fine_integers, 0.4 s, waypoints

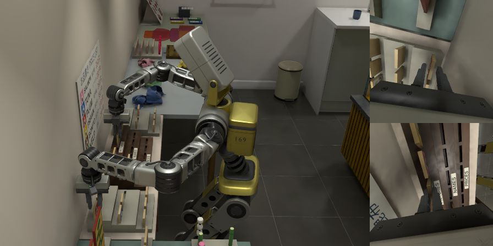R 479 11 133, 0 0 -100, -98 -20 0, 7. L 422 443 101, 0 0 -100, 98 20 0, 26. Base. Camera -84 1521 1115, 15 -85 -50, -98 -18 3
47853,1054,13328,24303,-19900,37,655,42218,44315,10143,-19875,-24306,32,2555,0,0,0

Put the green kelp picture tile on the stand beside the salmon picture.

47853,1054,12328,24313,-19895,30,0,42218,44315,9143,-19914,-24306,82,2555,-54,-3,0
